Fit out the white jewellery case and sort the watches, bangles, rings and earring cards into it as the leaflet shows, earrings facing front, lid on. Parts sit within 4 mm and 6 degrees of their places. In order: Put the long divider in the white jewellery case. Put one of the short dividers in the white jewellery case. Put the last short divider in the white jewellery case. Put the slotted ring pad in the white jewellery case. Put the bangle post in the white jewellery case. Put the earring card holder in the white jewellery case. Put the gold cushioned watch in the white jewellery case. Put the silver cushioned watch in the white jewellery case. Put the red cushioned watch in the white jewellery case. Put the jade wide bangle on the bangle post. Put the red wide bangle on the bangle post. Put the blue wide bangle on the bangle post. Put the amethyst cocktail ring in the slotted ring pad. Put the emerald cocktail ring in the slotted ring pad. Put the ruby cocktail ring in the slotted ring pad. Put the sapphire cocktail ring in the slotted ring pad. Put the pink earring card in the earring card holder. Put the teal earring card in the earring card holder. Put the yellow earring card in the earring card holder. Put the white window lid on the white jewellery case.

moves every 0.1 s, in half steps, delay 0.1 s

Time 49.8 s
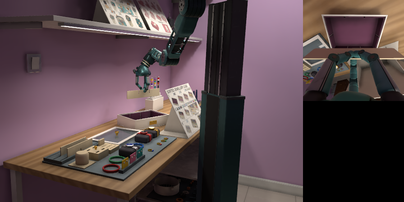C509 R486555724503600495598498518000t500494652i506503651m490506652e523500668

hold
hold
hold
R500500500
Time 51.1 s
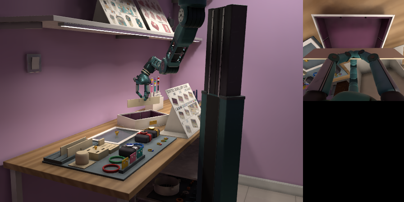C509 R486571724504600495598497518000t500494652i506503651m490506652e523515667

R500544500e500546497
R500540500e500546497
R500530500e501546498
R500516500
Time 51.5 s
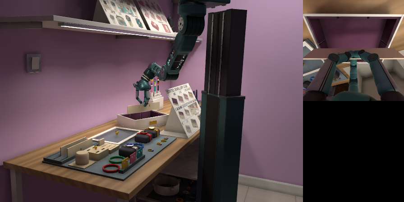C509 R486580724504600495598497518000t500494652i506503651m490506652e523525667

hold
R500498500
hold
hold
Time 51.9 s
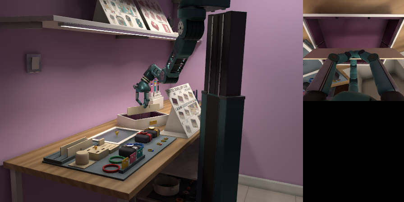C509 R486581724504600495598497518000t500494652i506503651m490506652e523526667

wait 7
R498500499501502498500
R495502496504504495500
R495506496502504494500
R498508496502502494500
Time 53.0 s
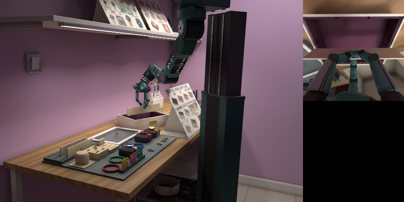C509 R485582724506600496599495516000t500494652i506503651m490506652e522527666

R500508497502500497500
R500510497
R500510500
R499508502
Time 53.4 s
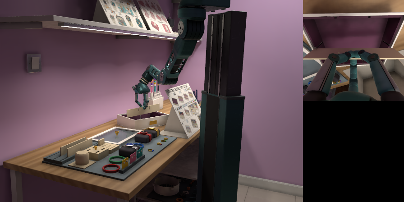C509 R485583723508600497599493516000t500494652i506503651m490506652e521527666

R498504503
R496504505
R496504502
R496504499
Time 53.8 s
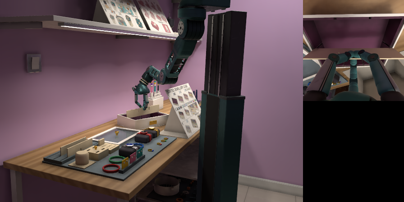C509 R485585724508600497599493516000t500494652i506503651m490506652e521526666

R497504498
R498506499499500502500
R501508498498500503500
R502506497
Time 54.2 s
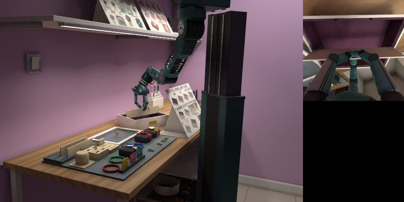C509 R484586724507600497599494516000t500494652i506503651m490506652e521526667

R504506498499500502500
R504506498498500503500
R504506498
R504506501499500502500
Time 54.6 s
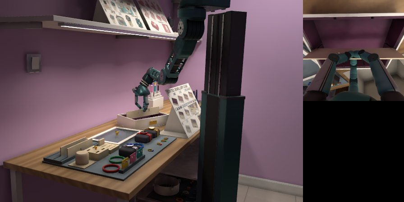C509 R485587723505600495599496516000t500494652i506503651m490506652e522526667

R502510501499500502500
R499512502
R500512500
R500510500
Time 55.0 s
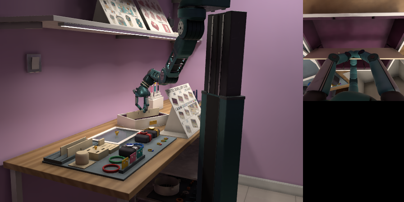C509 R485590724504600495599497516000t500494652i506503651m490506652e522526667

R500510500
R500510500
R500512500
R500512500
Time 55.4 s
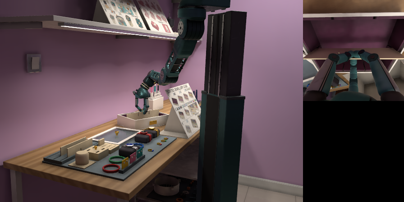C509 R485592724504600495599497516000t500494652i506503651m490506652e522526668

R500510500
R500510500
R500512500
R500512500
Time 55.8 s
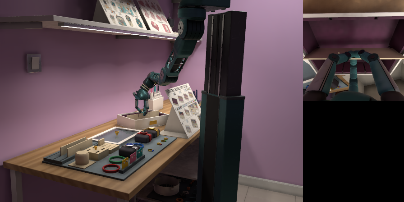C509 R485594724504600495599497516000t500494652i506503651m490506652e522525668

R501512498
R500510500
R500512500
R500512500
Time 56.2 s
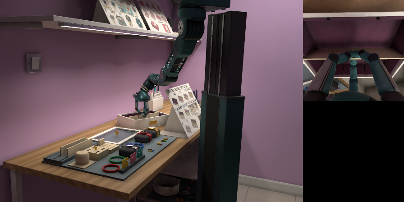C509 R485597724504600495599497516000t500494652i506503651m490506652e522524669

R500510500
R500506500
hold
hold
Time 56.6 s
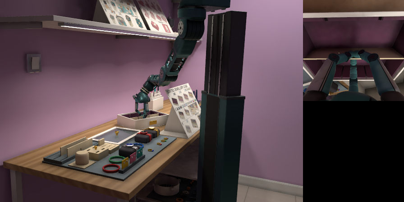C509 R485599724504600495599497516000t500494652i506503651m490506652e521524669

Rt500514492i483490489m519489488
Rt500507496i492495495m509495495
Rt500499500i501500500m500500501
Rt500499500m499500500
Rt500499500i501501500m499501500
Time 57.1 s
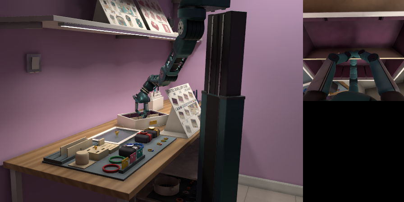C509 R485599724504600495599497516005t500492653i508504652m488507653e521524669

Rt500498500i501501500m499501499
Rt500496499i503502499m497502499
Rt500492500i506503500m495503499
Rm497502500
Rm499500500
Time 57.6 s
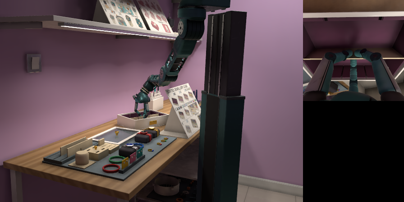C509 R485599724504600495599497516016t500485652i512507652m484509652e521524669

Rt500499500m502499500
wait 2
R500498500
R500488500e500486500
R501472498e500470500
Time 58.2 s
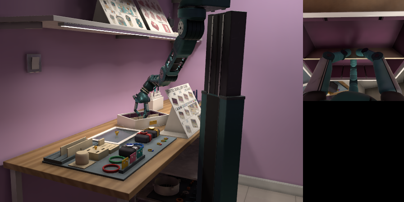C509 R485598724504600495599497516016t500484652i514508652m486508652e521523669

R500456500e501458498
R501446498e501460496
R500448500e500460497
R500454500e500460500
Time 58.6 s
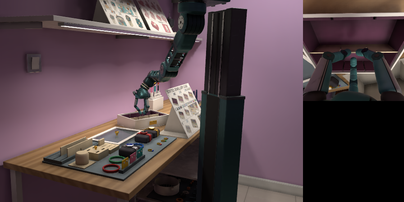C509 R485589724504600495599497516016t500484652i514508652m486508652e522515669

R500460500e500458500
R500470500e498454503
R500486500e499466504
hold
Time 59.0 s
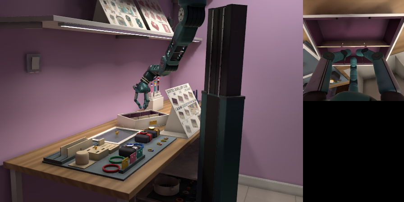C509 R485581724504600495599497516016t500484652i514508652m486508652e521506669

hold
hold
hold
R494490488500488500500t500497500i503502500m498501500
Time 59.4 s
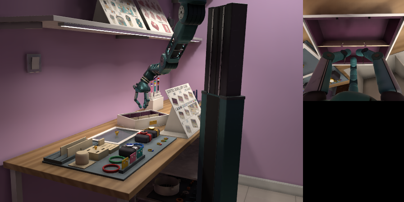C509 R485582724504600495599497516016t500484652i514508652m486508652e521506669

R486484472500474500500
R472488448500452500500
R459498428500436500500
R450502421499424502500
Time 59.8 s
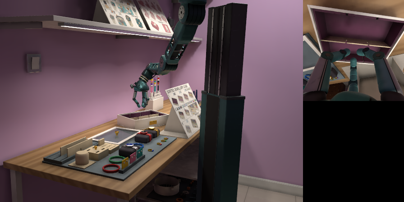C509 R481579716505600496592497540021t500481652i517510652m484509652e518510665

R450502421499420502500
R450500427499420502500
R455500430500422503500
R458502433512434507500
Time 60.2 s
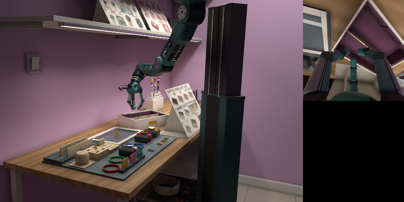C509 R470580700505600500555497583022t500481652i517510652m484509652e511511659

R462502435526444515500
R466502433536444522500
R466500433540440523500
R467502434538436516500
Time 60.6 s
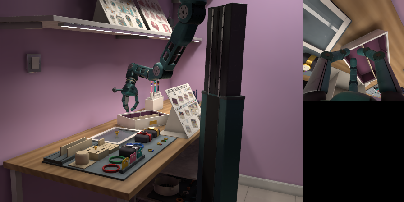C509 R462580687490598520515482597022t500481652i517510652m484509652e515523641

R467504442537430511500
R467504447534428506500
R472504448532426502500
R473502449528426496500
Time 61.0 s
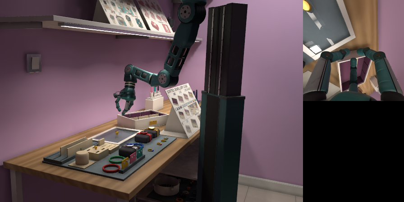C509 R455580677471590533475460588022t500481652i517510652m484509652e518527631

R475500451528424494500
R475500453527424491500
R477502455525424487500
R477502455522426484500
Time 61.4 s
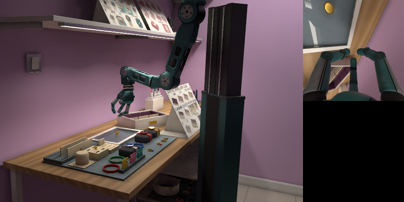C509 R449581665455584530429446546022t500481652i517510652m484509652e519529623

R477500455522426481500
R477500452520426477500
R475500451519426475500
R476500449516426472500
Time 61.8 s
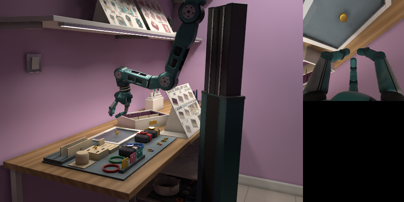C509 R445581657454587520412453501022t500481652i517510652m484509652e517529621

R476500446514426468500
R475500443512430464500
R472500438510432460500
R472500431507434455500
